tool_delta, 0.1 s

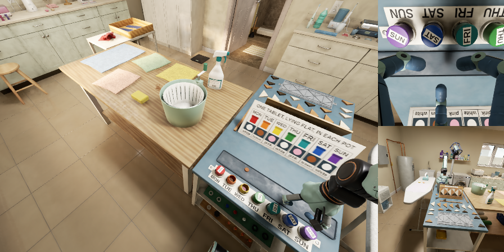R 386 572 110, -1 100 0, -35 0 94, 48, tips 0 -32 132, 28 16 133, -27 16 133. Base. Camera 665, 0 77 64, 100 0 0

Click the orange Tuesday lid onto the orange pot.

R452461486501499505501t500500500i500500500m500500500 B500500500
